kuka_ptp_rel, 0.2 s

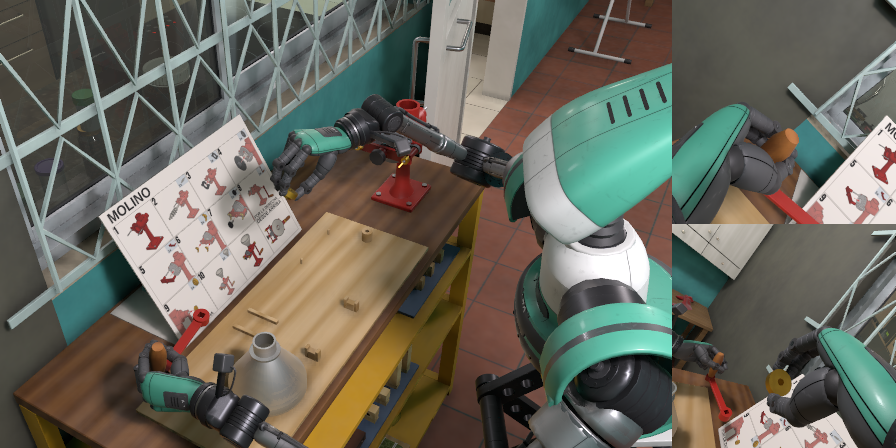R joints 40 59 -7 125 75 -49 6, 520 -172 314, 53 41 -75, 59 46 67, 23, tips 15 27 124, 24 66 125, 6 64 124, -10 43 56, -22 42 51. L joints 49 21 -36 73 59 -14 62, 725 42 131, 38 -92 -13, -93 -38 -4, 0, tips 15 -43 121, 23 -51 123, 3 -47 120, -10 -43 56, -22 -42 51. Torso joints 239. Base. Camera 378 823 1024, 5 -79 -62, -100 -6 0

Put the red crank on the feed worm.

R: PTP_REL {A1 0.15, A2 -0.04, A3 -0.10, A4 -0.04, A5 -0.03, A6 -0.06, A7 0.03}
R: GRIP(9.0)
L: PTP_REL {A1 -1.08, A2 -2.56, A3 5.14, A4 6.28, A5 -16.48, A6 -8.71, A7 6.42}
L: SET_middle({middle_x 0.3, middle_y 1.0, middle_z -0.5})
